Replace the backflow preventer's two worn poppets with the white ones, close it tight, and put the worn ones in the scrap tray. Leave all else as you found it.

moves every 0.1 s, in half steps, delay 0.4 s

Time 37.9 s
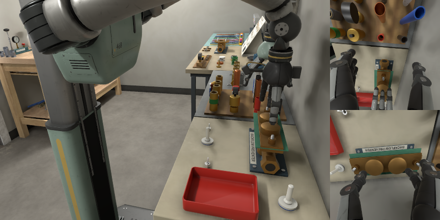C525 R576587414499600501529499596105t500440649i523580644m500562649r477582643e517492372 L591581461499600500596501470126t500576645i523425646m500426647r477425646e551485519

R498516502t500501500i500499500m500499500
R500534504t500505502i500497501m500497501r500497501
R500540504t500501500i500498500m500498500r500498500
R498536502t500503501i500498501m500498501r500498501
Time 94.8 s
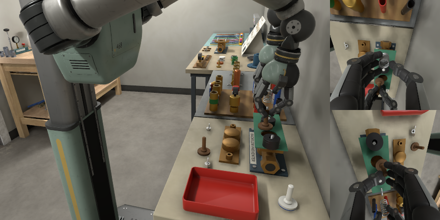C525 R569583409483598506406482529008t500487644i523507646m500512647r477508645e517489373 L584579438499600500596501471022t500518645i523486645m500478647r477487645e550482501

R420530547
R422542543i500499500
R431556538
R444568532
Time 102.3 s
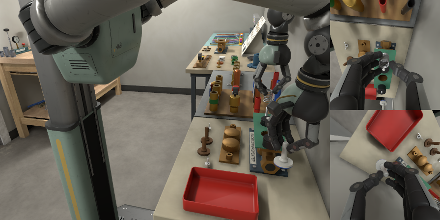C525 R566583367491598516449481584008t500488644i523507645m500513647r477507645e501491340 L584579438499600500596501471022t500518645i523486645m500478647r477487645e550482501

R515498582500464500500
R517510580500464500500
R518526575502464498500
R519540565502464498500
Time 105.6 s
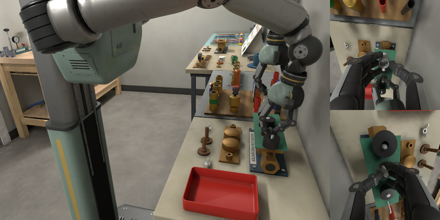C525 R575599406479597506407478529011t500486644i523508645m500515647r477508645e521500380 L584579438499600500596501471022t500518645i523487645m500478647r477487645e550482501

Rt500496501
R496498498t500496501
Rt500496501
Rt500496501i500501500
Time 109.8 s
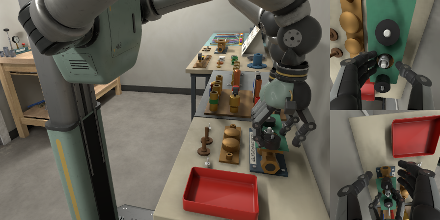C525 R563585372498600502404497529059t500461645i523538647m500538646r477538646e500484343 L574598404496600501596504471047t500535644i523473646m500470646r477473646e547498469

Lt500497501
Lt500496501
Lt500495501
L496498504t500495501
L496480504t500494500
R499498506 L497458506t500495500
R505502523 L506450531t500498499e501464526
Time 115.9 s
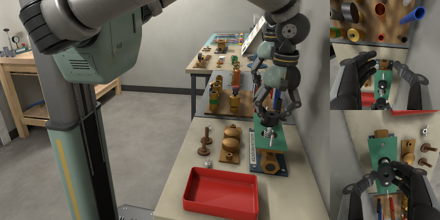C525 R574587406494600503405493529039t500473645i523522646m500530647r477521646e515489369 L591581461499600500596501471040t500529645i523472646m500472646r477472646e550482519

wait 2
R496512498
R496528496
R496534496e507518505
R498530498
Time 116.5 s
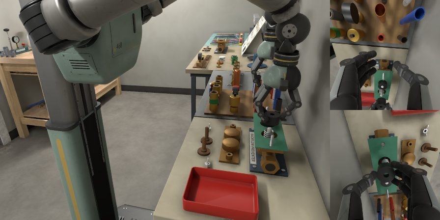C525 R574587406494600503405493529039t500473645i523522646m500530647r477521646e516489369 L591581461499600500596501471040t500529645i523472646m500472646r477472646e549482519

R498522500
R496518500
R496514500
R496510500t500506499
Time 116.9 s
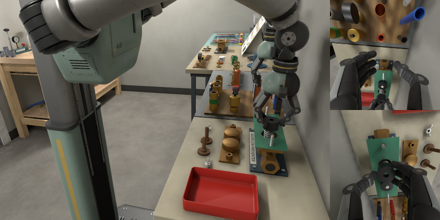C525 R574592406494600503405493529039t500473645i523522646m500530647r477521646e516492369 L591581461499600500596501471040t500529645i523472646m500472646r477472646e549482519

R496504496t500503499i500501500m500491498r500501500
R495502493i500502500m500492498r500502500
R492500499
R491500505
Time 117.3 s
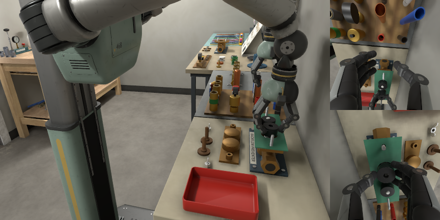C525 R574596406494600503405493529039t500473645i523522646m500530647r477521646e517494369 L591580461499600500596501471040t500529645i523472646m500472646r477472646e549482519

R499500508
R505498507
R506498499
R503500492
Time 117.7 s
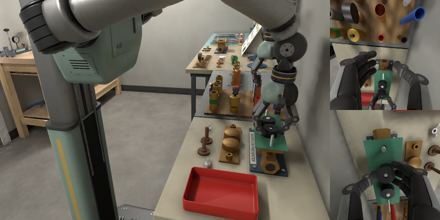C525 R574597405494600503405494529039t500472645i523523646m500529647r477523646e517495368 L591580461499600500596501471040t500529645i523472646m500472646r477472646e549482519

R497500490
R491498491t500504500i500499500m500491499
R490498499t500505499r500499500
R491500505t500504500m500492499r500500501
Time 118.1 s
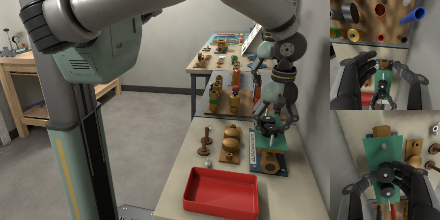C525 R575598406494600503405493529039t500472645i523524646m500529647r477523646e518495370 L591581461499600500596501471040t500529645i523472646m500472646r477472646e549482519

R496502504
R502502500t500503499m500495499r500501500
Rt500501499m500498499r500500499
R498500500t500500499i500501500m500501500
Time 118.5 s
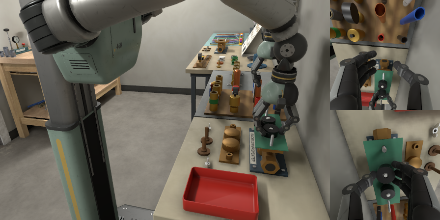C525 R574598405494600504405494529039t500472645i523523646m500529647r477523646e517495369 L591581461499600500596501471040t500529645i523472646m500472646r477472646e549482519

Rt500499500r500501500
Rt500499500i500502500m500501500
Rt500499500i500502500m500501500r500502500
Rt500497500i500504500m500503500r500504500
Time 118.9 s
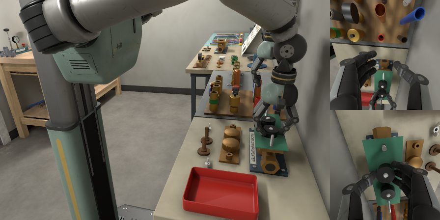C525 R574598406494600503405493529040t500471645i523523646m500529647r477523646e518495369 L591581461499600500596501471040t500529645i523472646m500472646r477472646e549482519

Rt500493500i500509500m500506500r500509500
Rt500491500i500512501m500509500r500512501
Rt500492500i500511501m500507500
Rm500503499r500507500
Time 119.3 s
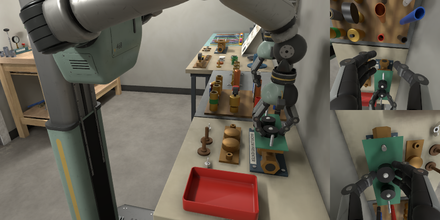C525 R574599406494600503405493529043t500470645i523524646m500531647r477524646e518496369 L591581461499600500596501471040t500529645i523472646m500472646r477472646e549482519

Ri500503500
R496496500m500499500r500502500
R496478500
R496460500500502500500
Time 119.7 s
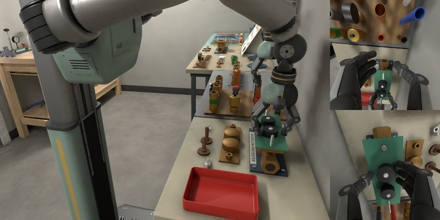C525 R574598406494600503405493529057t500463645i523535647m500538647r477535647e518495369 L591581461499600500596501471040t500529645i523472646m500472646r477472646e549482519

R492460503500512500500
R487468507498524500500t500498500i500502500m500501500r500501500
R481478512498532500500t500495500i500505500m500505500r500505500
R476486515500534500500t500491500i500509500m500508500r500508500
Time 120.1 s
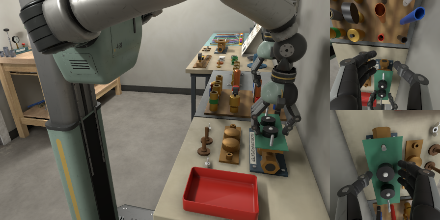C525 R574597406494600503405494529060t500461645i523538647m500538647r477538647e517494369 L591581461499600500596501471040t500529645i523472646m500472646r477472646e549482519

R474492519500534500500t500489500i500511500m500511500r500511500
R472496519498536500500t500488500i500512500m500512500r500512500
R474498519498536500500t500487500i500512500m500512500r500512500
R474500519500534500500t500487500i500512500m500512500r500512500
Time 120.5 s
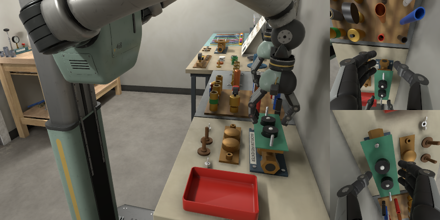C525 R572590407495600503410494544062t500460645i523539647m500539647r477539647e516491367 L591580461499600500596501471040t500529645i523472646m500472646r477472646e549482519

R474502519500534500500t500486500i500512500m500512500r500512500
R474504519498534500500t500487500i500512500m500512500r500512500e502506500
R472506519498534500500t500488500i500512500m500512500r500511500e502504502
R474506519500534500500t500491500i500509499m500509499r500509499e502502502
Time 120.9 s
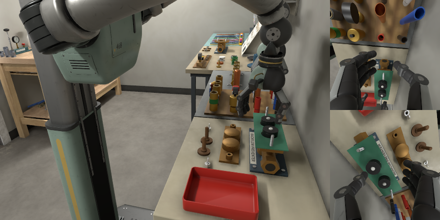C525 R567589412496600503426495567086t500448645i523552647m500552647r477552647e515492364 L591580461499600500596501471040t500529645i523472646m500472646r477472646e549482519

R474508519500534500500e502498504
R476512517498534500500t500496500e503502506
R476514517498534500500i500501500m500501500r500501500
R476516515500536500500
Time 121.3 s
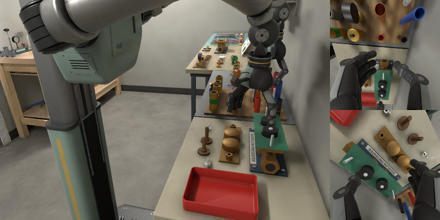C525 R562590416497600503446496584116t500433645i523567647m500567647r477567647e515494363 L591581461499600500596501471040t500529645i523472646m500472646r477472646e549482519

R480518514500536500500
R481522512500534500500
R482524512498534500500
R485524510498534500500
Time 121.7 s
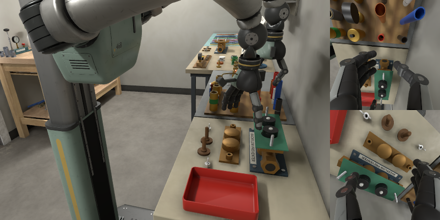C525 R556593420498600503469497595126t500427645i523572646m500571646r477572646e515494364 L591581461499600500596501471040t500529645i523472646m500472646r477472646e550482519

R487526509500534500500
R489528505500534498500e505520505
R492530501498534498500e505510509
R494526499498530500500e505506511
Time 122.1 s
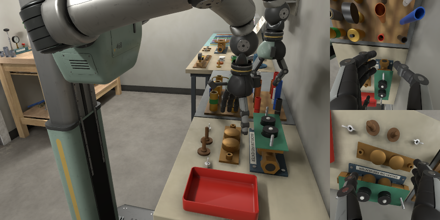C525 R553597423499600502496498600126t500426645i523572647m500572647r477572646e517499364 L591581461499600500596501471040t500529645i523472646m500472646r477472646e550482519

R496516502500518500500e503502508
hold
hold
hold
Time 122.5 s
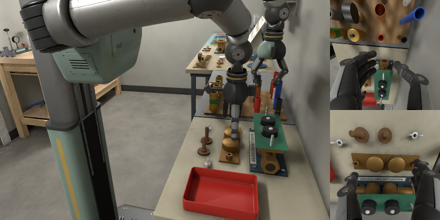C525 R551604425500600501522499597126t500426645i523572647m500572647r477572646e518503365 L591580461499600500596501471040t500529645i523472646m500472646r477472646e550482519

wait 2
R498498498
hold
R498498498
hold
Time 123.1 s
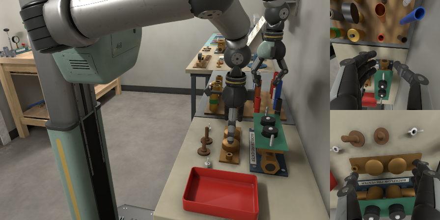C525 R551606425500600501530499595126t500426645i523572647m500572647r477572646e518503366 L591581461499600500596501471040t500529645i523472646m500472646r477472646e549482519

hold
R500516502
R500532504
R500538504
R500536502t500501500i500498500m500498500r500498500
R496528500t500505500i500495500m500495500r500494500
R496516498t500508500i500492500m500492500r500491500
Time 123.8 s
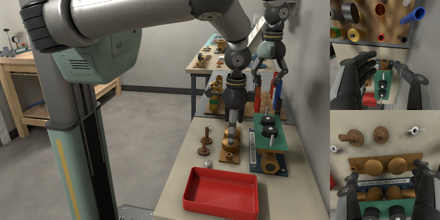C525 R551609425499600501530499595126t500426645i523572647m500572647r477572646e518504366 L591580461499600500596501471040t500529645i523472646m500472646r477472646e550482519

R496506496t500510500i500490500m500490500r500490500
R495502493t500506500i500495500m500501500r500495500
Rt500496500i500496500r500495500
Rt500502501m500493502r500498500
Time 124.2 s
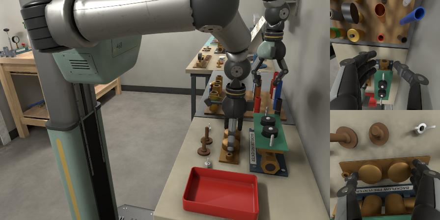C525 R551616425499600501530499595122t500429646i523569647m500568647r477568647e520510367 L591581461499600500596501471040t500529645i523472646m500472646r477472646e550482519

Rt500517503i500491501m500485503r500491501
Rt500532503i500485502m500478503r500485502
Rt500535502i500483502m500477503r500483502
Rt500534501i500481501m500474503r500483501
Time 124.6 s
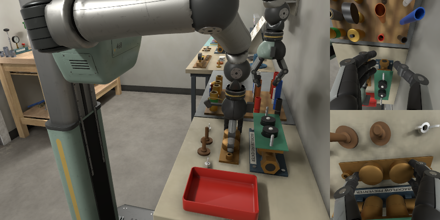C525 R551616425500600501530499595122t500431645i523562647m500571646r477560647e519510367 L591581461499600500596501471040t500529645i523472646m500472646r477472646e549482519

R498494498t500535501
R498476500
R498450500
R504420498e491450493
